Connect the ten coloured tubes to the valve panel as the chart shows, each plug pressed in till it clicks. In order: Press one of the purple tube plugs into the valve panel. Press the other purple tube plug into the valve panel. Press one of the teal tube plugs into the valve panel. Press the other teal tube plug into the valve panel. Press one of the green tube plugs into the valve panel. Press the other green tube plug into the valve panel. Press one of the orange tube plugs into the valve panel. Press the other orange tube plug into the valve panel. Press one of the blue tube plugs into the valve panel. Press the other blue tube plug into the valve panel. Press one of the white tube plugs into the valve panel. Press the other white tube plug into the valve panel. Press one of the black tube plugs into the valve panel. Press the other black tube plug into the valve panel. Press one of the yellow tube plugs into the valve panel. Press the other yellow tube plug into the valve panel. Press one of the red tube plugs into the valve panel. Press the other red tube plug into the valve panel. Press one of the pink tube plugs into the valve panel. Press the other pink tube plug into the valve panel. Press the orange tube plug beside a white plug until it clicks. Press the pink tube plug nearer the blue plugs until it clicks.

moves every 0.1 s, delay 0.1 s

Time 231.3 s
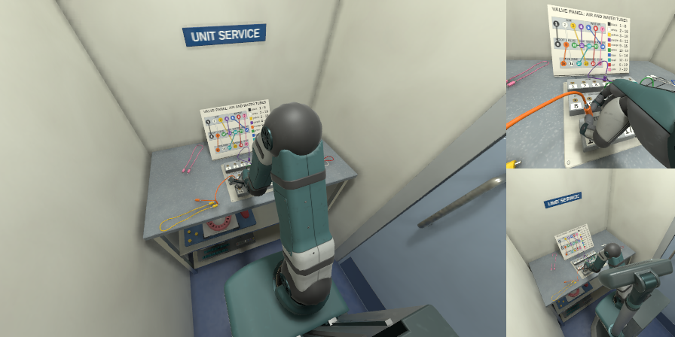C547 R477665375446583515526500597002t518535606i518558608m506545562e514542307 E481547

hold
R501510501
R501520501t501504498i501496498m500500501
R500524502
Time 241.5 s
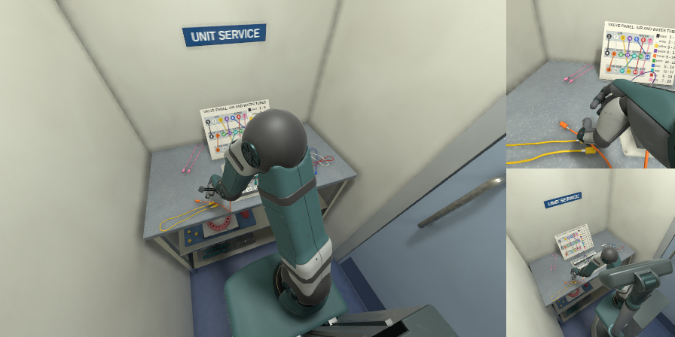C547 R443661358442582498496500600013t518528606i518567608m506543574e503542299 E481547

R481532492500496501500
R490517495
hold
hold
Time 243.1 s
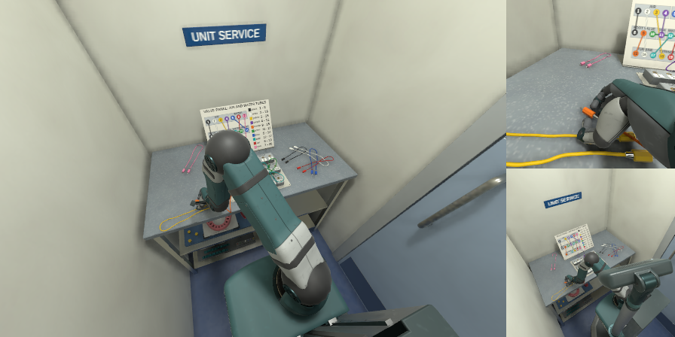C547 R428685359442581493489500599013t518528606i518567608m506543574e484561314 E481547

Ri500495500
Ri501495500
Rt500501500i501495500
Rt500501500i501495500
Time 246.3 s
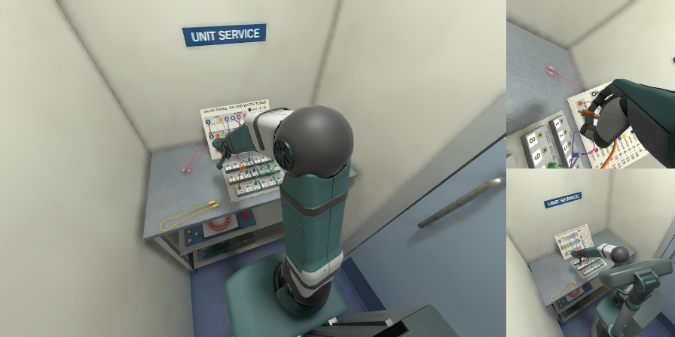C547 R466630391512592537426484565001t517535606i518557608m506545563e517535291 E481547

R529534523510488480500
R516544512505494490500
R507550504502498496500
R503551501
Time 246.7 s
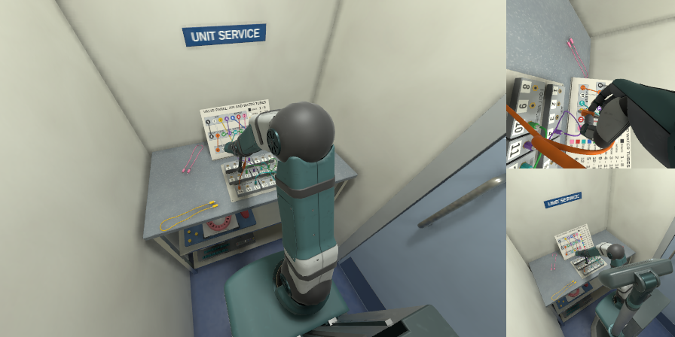C547 R479642402529580553413499549001t517535606i518557608m506545563e515540302 E481547

R501543500
R500532499
R500518499
hold
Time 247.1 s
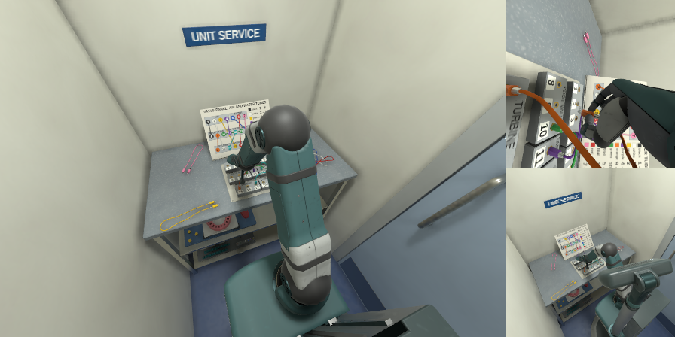C547 R480660402530579554412500548001t517535606i518557608m506545563e511546313 E481547

hold
hold
hold
R498509498500499500500
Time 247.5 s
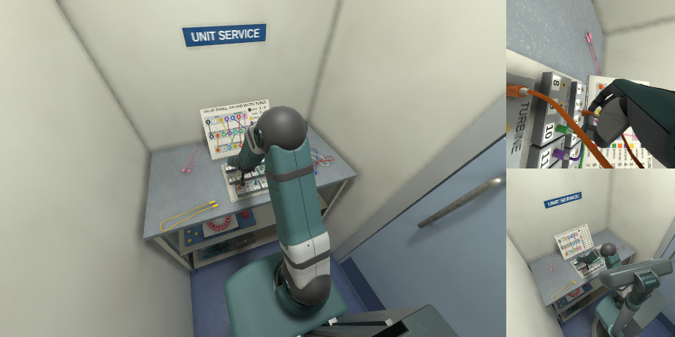C547 R480662402530579554412500548001t517535606i518557608m506545563e510547314 E481547

R497517496t502509496i502490494
R496521495500499500500i502490495
R497518495t502508496i502491495
R501513490t501508497
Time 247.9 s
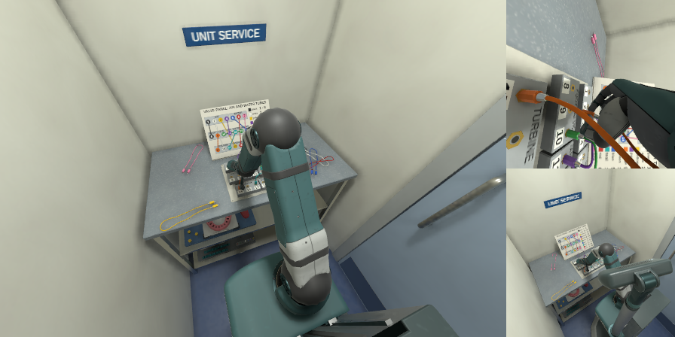C547 R479669401529579554412500547001t517535606i519557609m506545563e509550317 E481547

R504507486t501507497
R504503487i501492495
hold
R497500508
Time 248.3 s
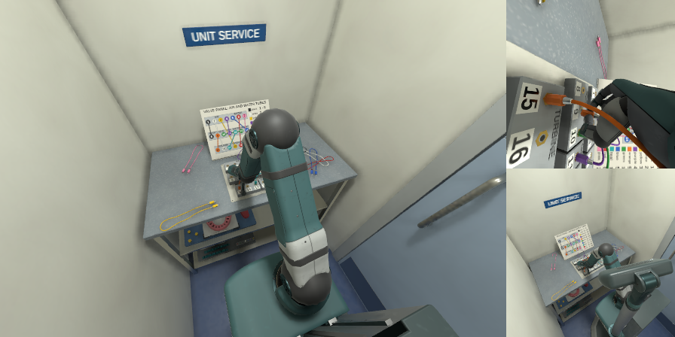C547 R480671396529579554412500547001t517535606i519557609m506545563e508550318 E481547

R493500521
R491500527
R491499525
R496498510
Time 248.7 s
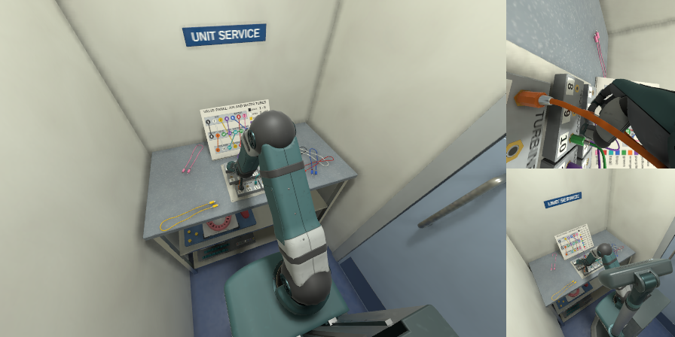C547 R477671404529579554412500547001t517535606i519557609m506545563e507553320 E481547

R502497494
R505496484
R505497484
R503499490
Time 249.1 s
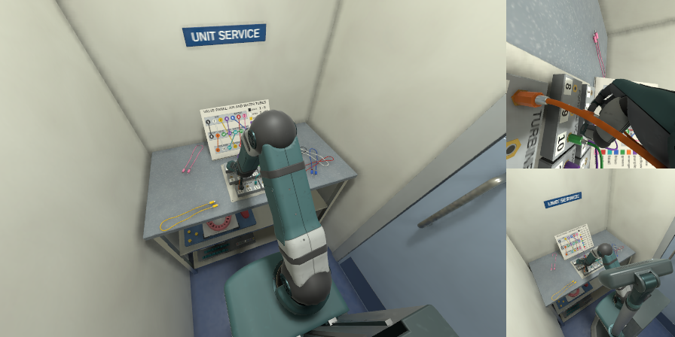C547 R478670402529579554412500547001t517535606i519557609m506545563e507552320 E481547

hold
hold
hold
R501503499
R501505499501501501500
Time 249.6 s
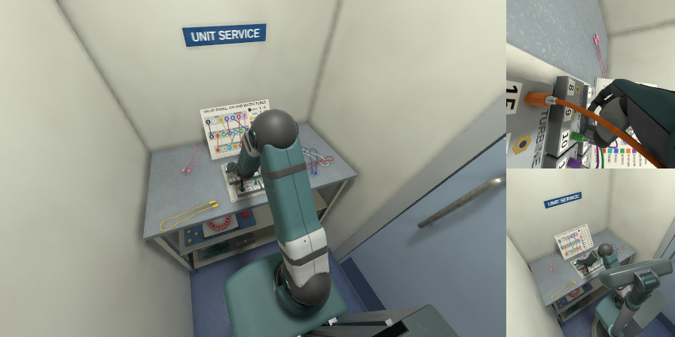C547 R478670401529579554412500547001t517535606i519557609m506545563e508551319 E481547

R500506500
R500505500
R498503499500500500500
R497502498500499500500
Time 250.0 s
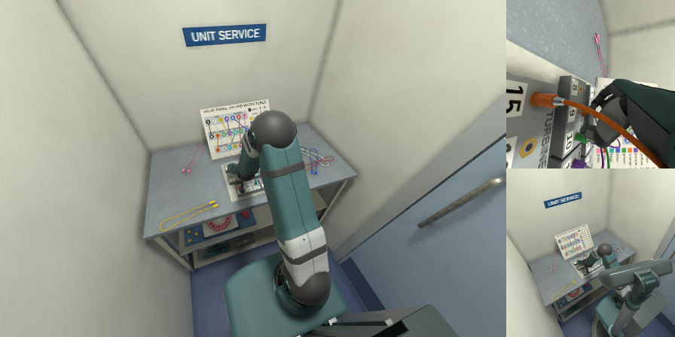C547 R478672401528579555412498548001t517535606i519557609m506545563e507552320 E481547

hold
hold
hold
Rt502512494i502487492m500500501
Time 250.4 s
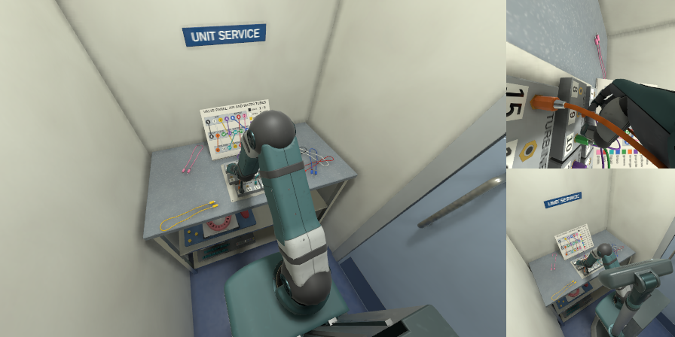C547 R478672400528579555412498547001t517535606i519557609m506545563e507553320 E481547

Rt504519489i504481487
R500503499t504522487i504479484
R500504499
R500505499i504478484m500500499
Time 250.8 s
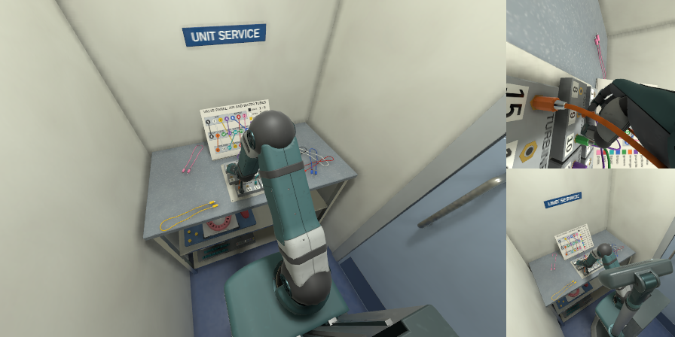C547 R477672400528579555412498547001t516535606i519557609m506545564e507553320 E481547

R500507499
R501508498i505478483
R501509498
R501511498
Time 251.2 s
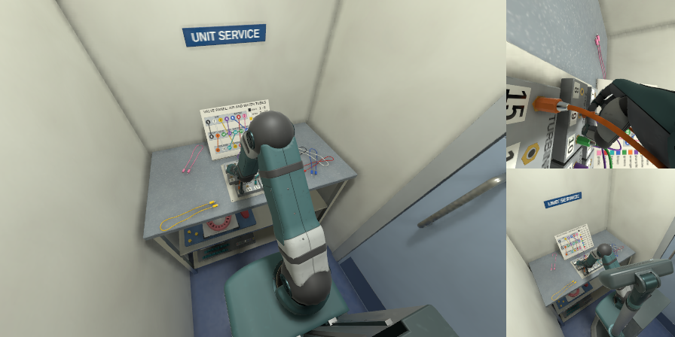C547 R477673400528578556412498547001t515535605i518557609m506545563e506553321 E481547

R502512498
hold
hold
hold
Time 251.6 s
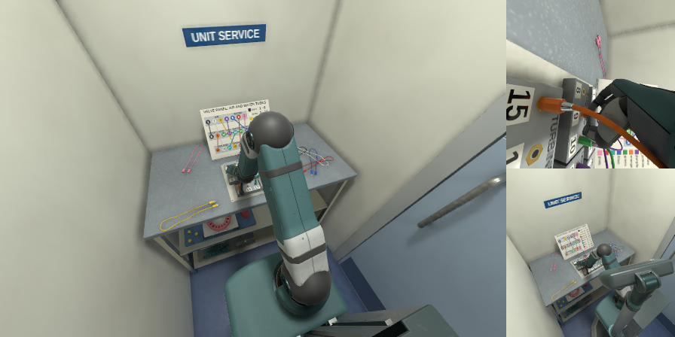C547 R477674400528578556412497547000t514536605i518557609m506545563e506554322 E481547

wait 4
R501507499
hold
R502508499
hold
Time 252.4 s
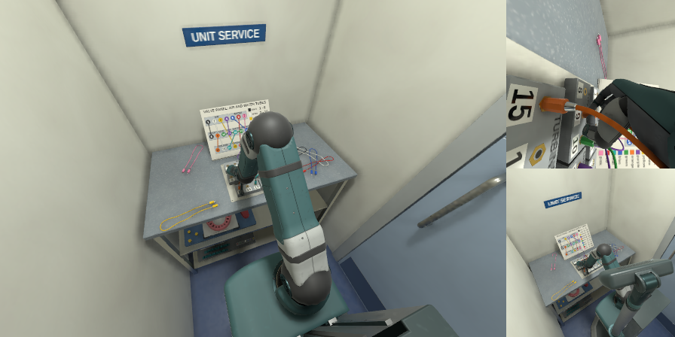C547 R477675400528578556412498547000t514536605i518557609m506545563e506554322 E481547

hold
R502505499
R502502499i505478484
R502501499t505515492i503485489m500500503
R502501499t504503499i501498496m500499506
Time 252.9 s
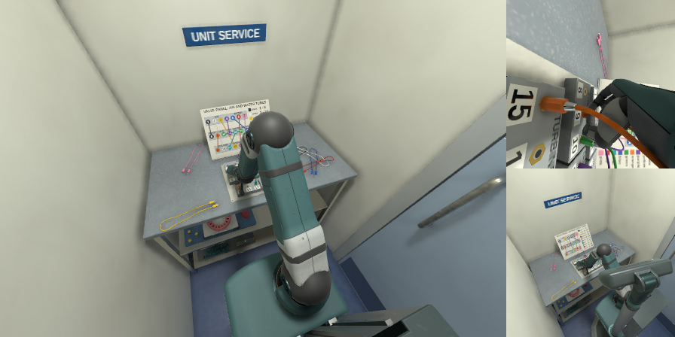C547 R478674400528579555412498547000t514536605i518557609m506545563e506554321 E481547

R502501499t503494501i499507498m500499510
Rt503491502i499509499m500499510
Rt501490502i498508499m499501509
Rt500495500i499504500m499501505
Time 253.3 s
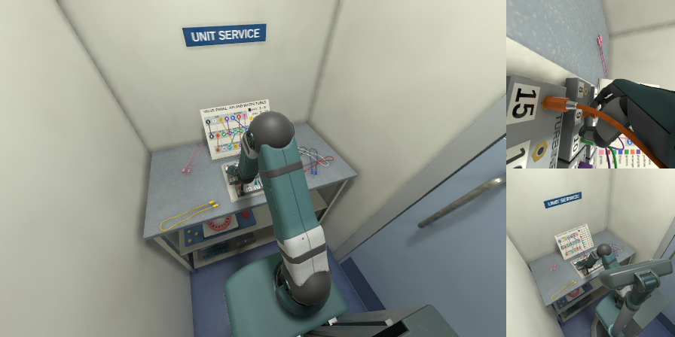C547 R478674399528579555412498547008t518530606i518564608m507543571e507554321 E481547

Rt500499500m499501506
Rm500501505
Rt500501500
hold
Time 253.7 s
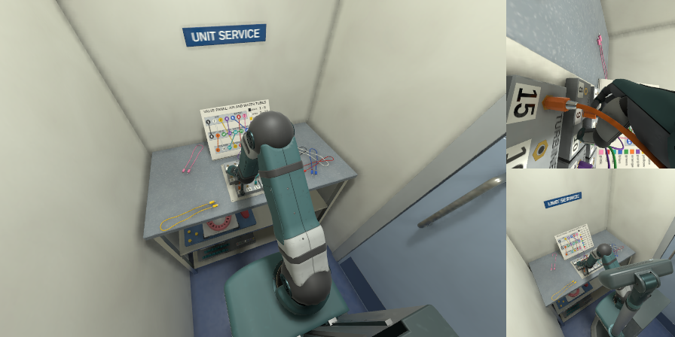C547 R478674399528578555412498547013t518527607i517567607m506543575e507554321 E481547

hold
Rm500501502
R498495498
R494486491499499500500
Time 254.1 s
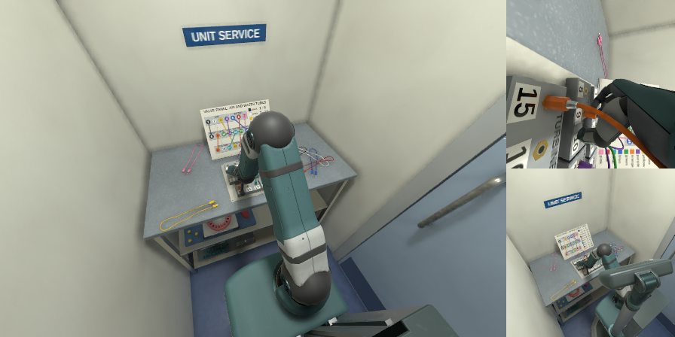C547 R478674399528578555412498547012t518528606i517567607m506544576e507554321 E481547

R492473485499497500500i500499500
R492461484500497500500m500500498
R494450489t500501500m500499497
R498443495t500504499i501497499m500499497
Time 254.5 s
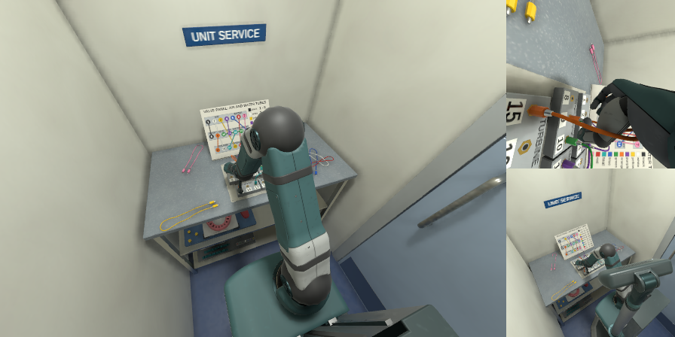C547 R475662394526579556410498544012t518528606i517566607m506544576e509546312 E481547

R507442502498503502500t500501500i500499500
R521447510497510504500t500504499i501496499m500500498
R536462519495517508500t499498500i499501500m500501500
R549481526493522511500i499500501m500500501
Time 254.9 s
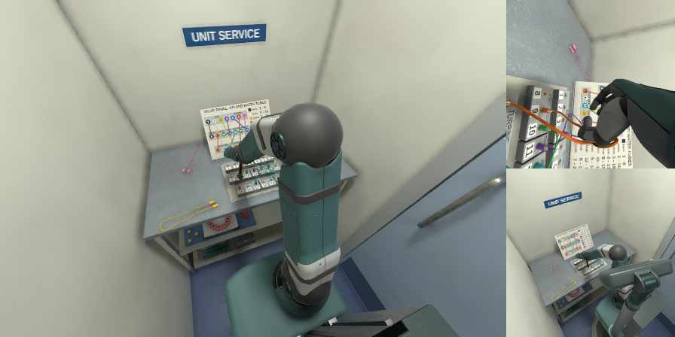C547 R480639395527581552414496552007t518531606i518563607m506543573e517537297 E481547

R556494530493525512500t500498501m500500501
R560499531494526513500i500500501
R562499530495527513500
R562497530496526513500t496500500
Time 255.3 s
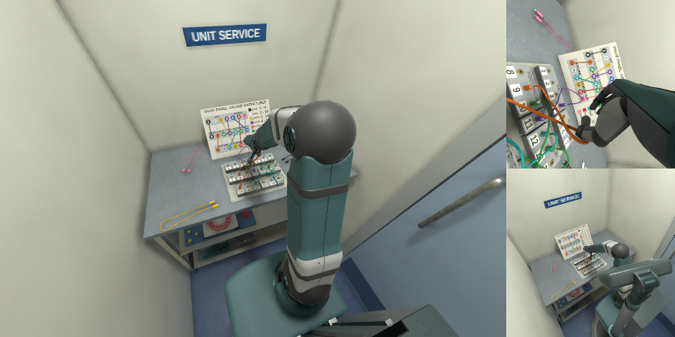C547 R502637406526591533440489579010t522529607i518565608m506543574e522537298 E481547

R562498529496526513500
R561500529496526514500
R562502529497526513500
R562506528498525513500
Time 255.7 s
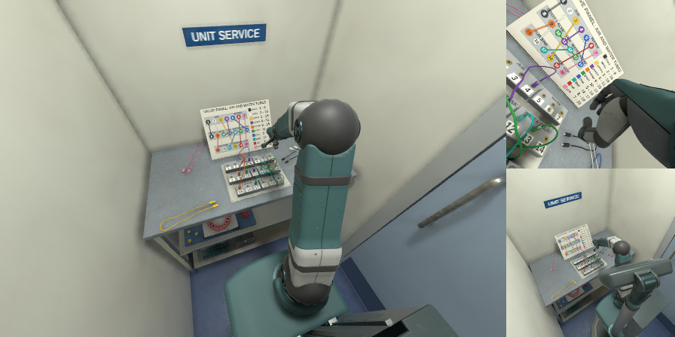C547 R526636418517597519476486596010t517530607i518565608m506543574e528540306 E481547

R561513527499524513500
R558522526499522512500
R555530524500521511500
R553534523501520511500
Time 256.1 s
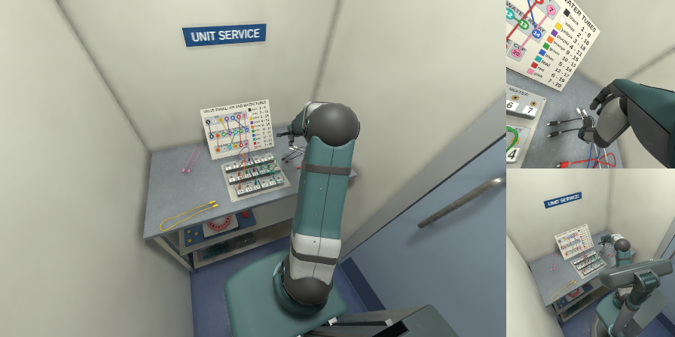C547 R549643429504599512512487599010t517530607i518565608m506543574e535547317 E481547

R552536522501520511500
R552537522501519511500
R552537522501519510500
R551537522502519510500
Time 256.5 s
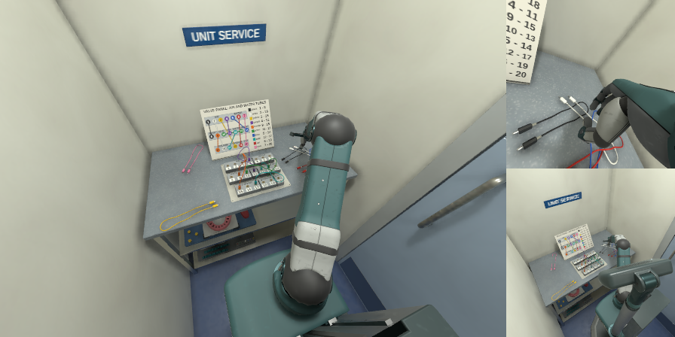C547 R569657439491599513541492591010t517530607i518565608m506543574e545560330 E481547

R550536521502518510500
R548536520502518510500
R542531517502515508500
R532524513502511506500
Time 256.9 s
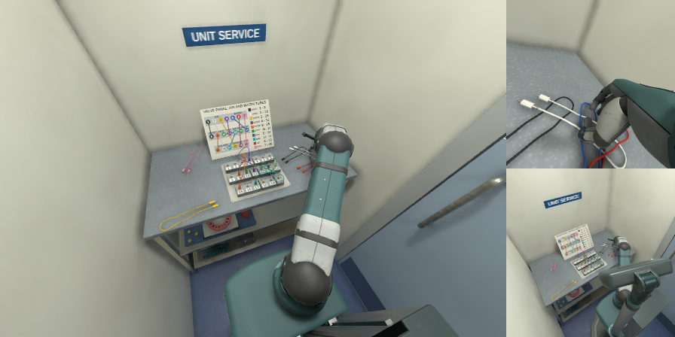C547 R589671448480596518564499577010t517530607i518565608m506543574e555578340 E481547

R519514508502507503500
R509507503
hold
hold
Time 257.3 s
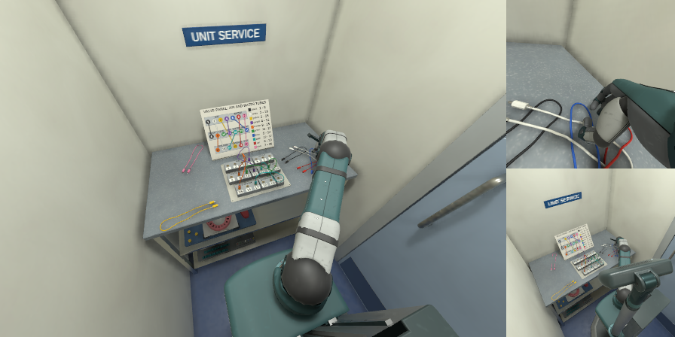C547 R596676451478595521570500571010t517530607i518565608m506543574e559589343 E481547

R500500500500500500500
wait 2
R504505508
R508510516
R510515520
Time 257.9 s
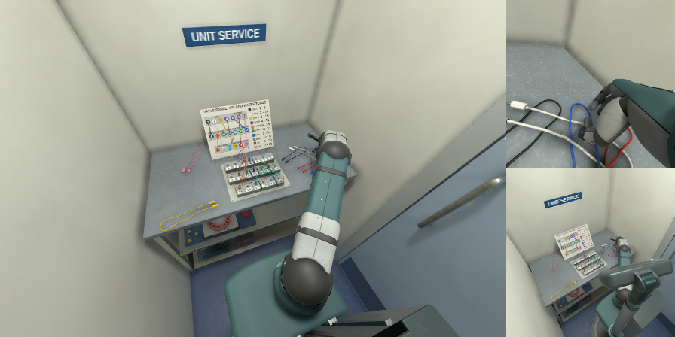C547 R596677452478595522570500571010t517530607i518565608m506543574e560591344 E481547

R510516518
R507516511
R503516504
R501510501
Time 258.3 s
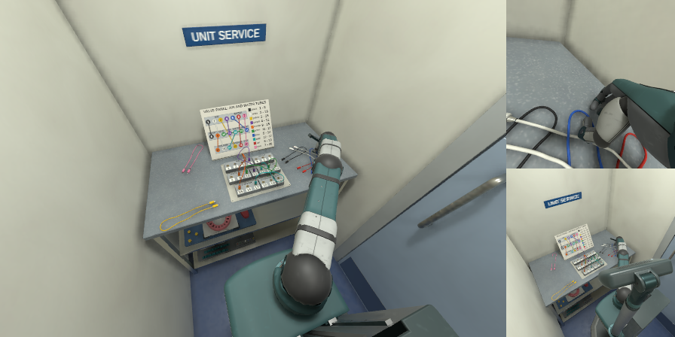C547 R600683459478595521570501571010t517530607i518565608m506543574e561608347 E481547

hold
hold
Rt500505500i500495500
hold
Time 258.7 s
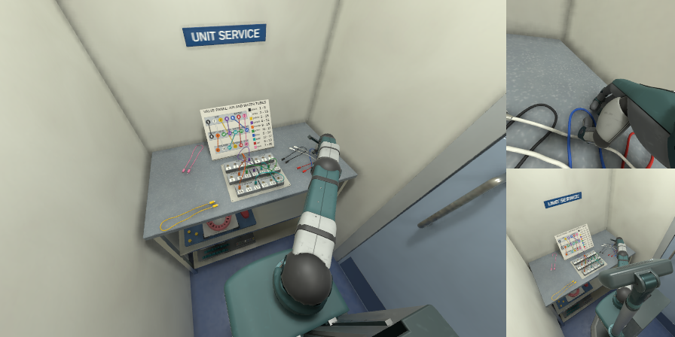C547 R600685459478595521570500571010t517529606i518564608m506543574e561611347 E481547

Ri500495500
Ri501495500
Ri501495500
Rt500502500i501495500
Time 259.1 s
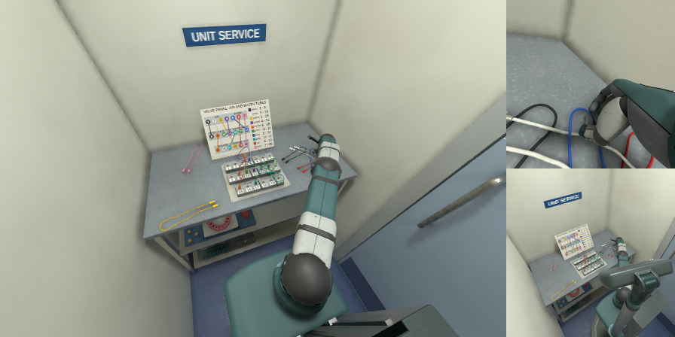C547 R600685459478595521570500571003t518534606i518559608m506543574e561611347 E481547

Rt500503500i501495500
Rt500503500i500495500
Rt500503500i500495499
Rt500503500i501495499
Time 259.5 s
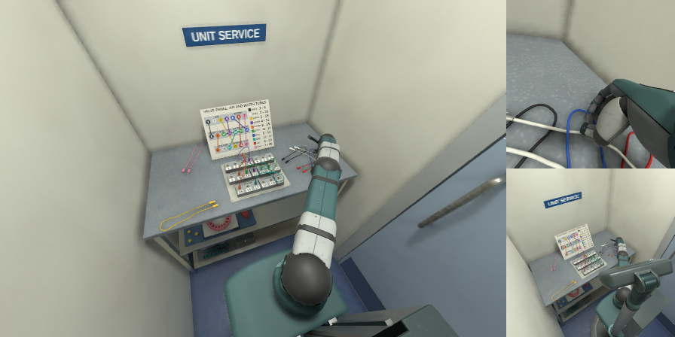C547 R600685459478595522570500571000t518536606i519553608m506543574e561611347 E481547

Rt500503500i501495498
Rt500504500
Rt500501499i500498498
R499502500t500504498i500496497m500500498
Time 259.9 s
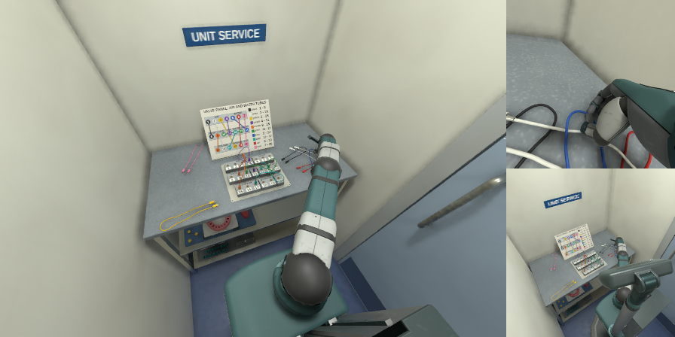C547 R600685459478595522570500571000t518537607i520551608m506543574e562611347 E481547

Rt500506496i501493495m500500497
Rt501507497m500500497
Rm500500497
Rm500500497
Rm500500497
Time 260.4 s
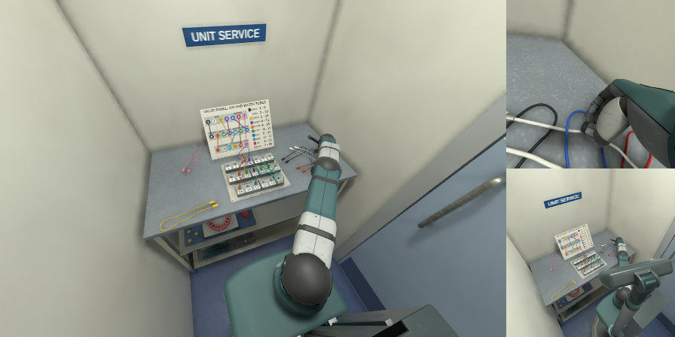C547 R600686459478595522570500571000t518537606i519551608m506544571e561610347 E481547

Rm500500497
Rm500500497
R500499500m500500497
R500489499m500500497
R499477499m500500497
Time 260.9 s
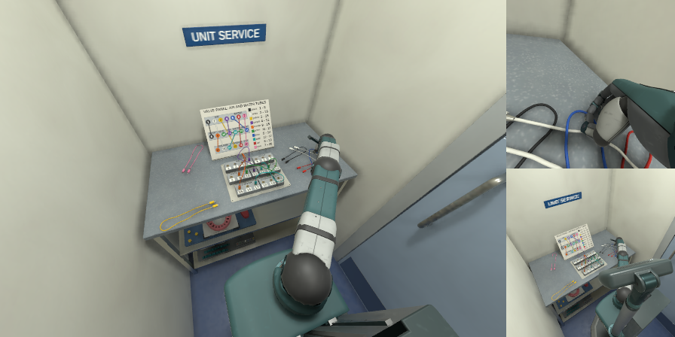C547 R600685459478595521570500571000t518537606i519551608m507544566e561610347 E481547

R498465496t500505498i501495497
R497461493t500503499i501496498m500501499
R497458491m500501500
R496458489m500501501
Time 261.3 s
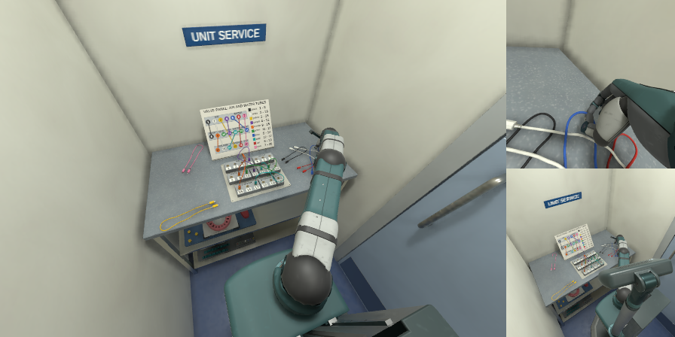C547 R599673458478595522570500571000t518537606i519551608m507544564e561598345 E481547

R496457489t500504498
R496457490t500503498m500500501
R496457491t500504498
R497456492t500503498
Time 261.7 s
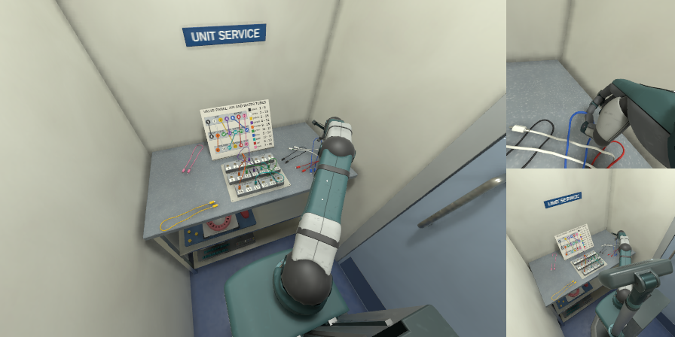C547 R598656453478595522570499571000t518537607i520551608m507545564e559582340 E481547

R497454493t500504498m500500501
R497452494
R498450495
R498449496
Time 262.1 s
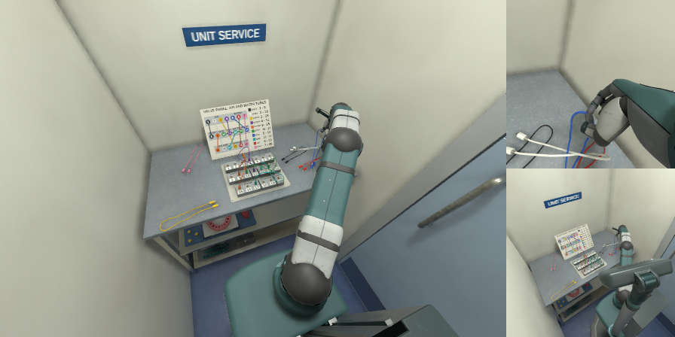C547 R597637450478595522570500571000t518537606i520551608m507545565e557572335 E481547

R499450496
R498450497
R498450497
R498451497
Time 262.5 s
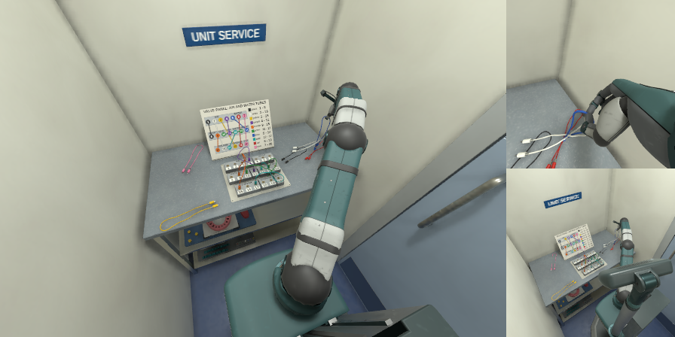C547 R596616449478595522570500571000t518537606i520551608m507545566e556567332 E481547

R499460497
R499471497
R499484499
hold
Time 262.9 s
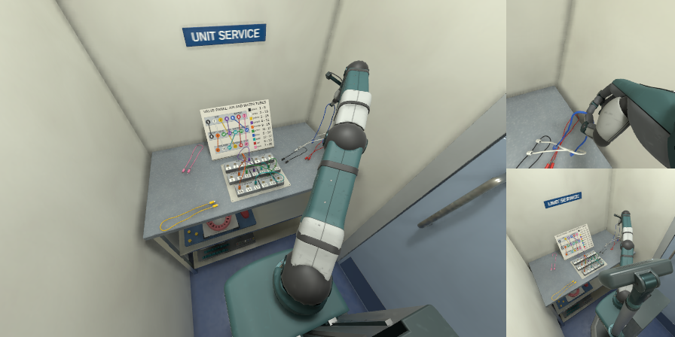C547 R596599447478595522570500571000t518537606i520551608m507545566e556568333 E481547

hold
R500501500
hold
hold
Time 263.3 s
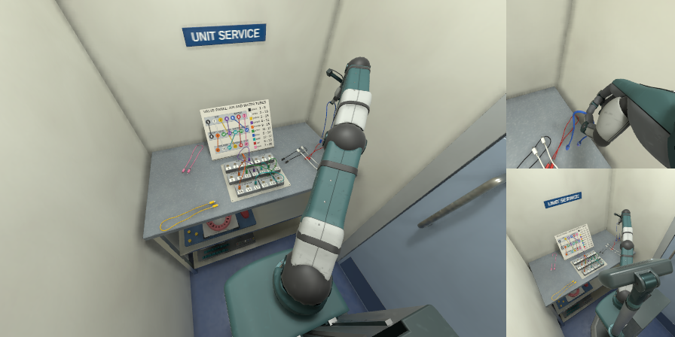C547 R596597447478595521570500571000t518537606i520551608m507545566e556568333 E481547

hold
hold
hold
hold
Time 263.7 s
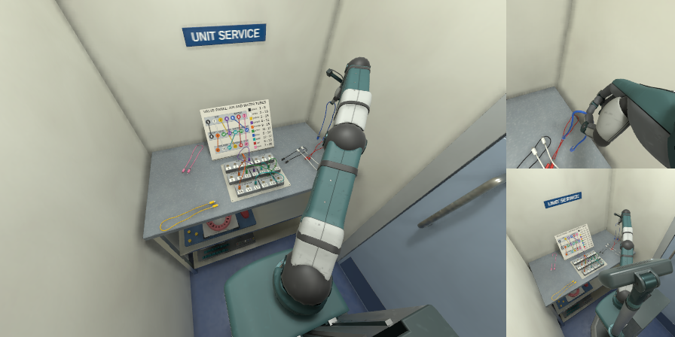C547 R596597447478595521570500571000t518537606i520551608m507545566e556568333 E481547

hold
hold
hold
hold
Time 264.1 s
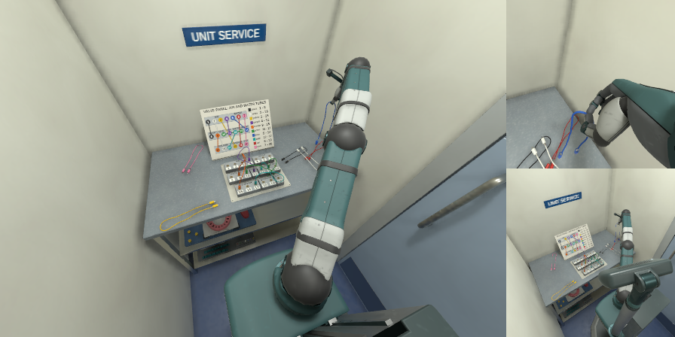C547 R596597447478595521570500571000t518537606i520551608m507545566e556568333 E481547

hold
hold
hold
hold
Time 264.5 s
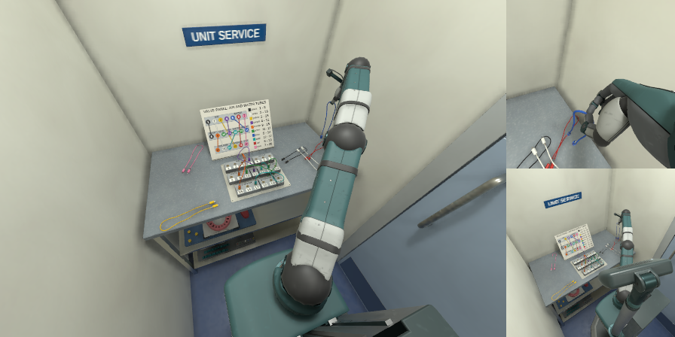C547 R596597447478595521570500571000t518537606i520551608m507545566e556568333 E481547

hold
hold
hold
hold
